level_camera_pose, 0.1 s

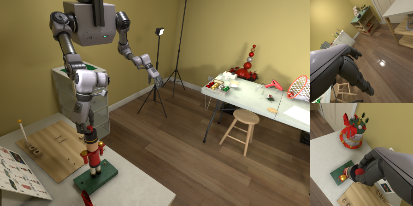R -252 541 656, 11 94 32, -29 34 -90, 19, tips 14 30 124, 22 63 125, 5 65 125, -12 43 56, -28 40 51. L 41 659 1387, 15 99 1, -64 9 76, 96, tips 15 12 123, 26 -105 124, 5 -106 125, -16 -106 122, -40 -102 103. Base. Camera 898, 4 51 86, 100 -7 0
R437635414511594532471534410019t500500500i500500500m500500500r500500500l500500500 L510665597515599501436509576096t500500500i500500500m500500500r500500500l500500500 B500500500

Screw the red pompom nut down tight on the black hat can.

R437636414524594524433534434005t503528489i499488496m500485494r500499501l500499500
